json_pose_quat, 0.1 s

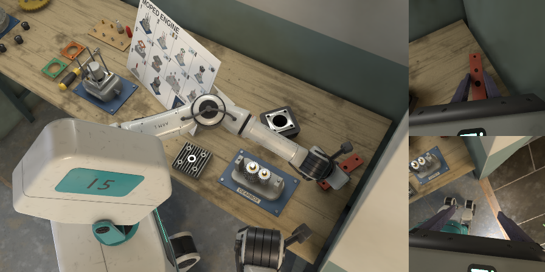R 311 -205 291, 0 0 -100, 0 -100 0, 128. L 695 45 19, 53 13 -84, 24 -97 0, 37. Base. Camera 231 -358 1202, 9 50 -86, 93 -35 -11
{"right": {"position": [0.311, -0.205, 0.291], "rotation": [0.001, -1.000, 0.000, 0.000], "gripper": 0.128}, "left": {"position": [0.695, 0.045, 0.019], "rotation": [0.034, -0.951, -0.117, -0.283], "gripper": 0.037}, "base": [0.000, 0.000, 0.000]}

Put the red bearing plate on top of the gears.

{"left": {"position": [0.691, 0.047, 0.044], "rotation": [0.024, -0.955, -0.083, -0.284], "gripper": 0.028}}
